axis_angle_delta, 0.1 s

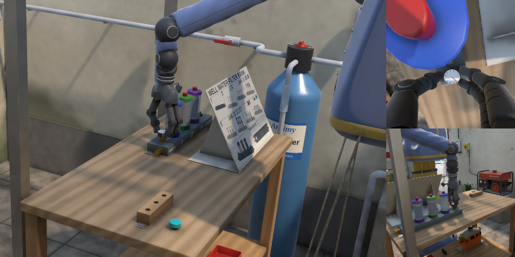R 802 -276 80, 0 0 -100, -95 31 0, 34, tips 0 -28 176, 15 28 178, -15 28 178. Base. Camera -21 1427 798, 36 -87 -35, -91 -41 8

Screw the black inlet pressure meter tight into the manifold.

position: -0.5 0.8 2.0; rotation: 0.07 0.02 1.00 0.7; gripper: 3.4; thumb: 0.0 -0.1 0.0; index: 0.0 0.0 -0.1; middle: 0.0 0.1 -0.1
base: 0.0 0.0 0.0
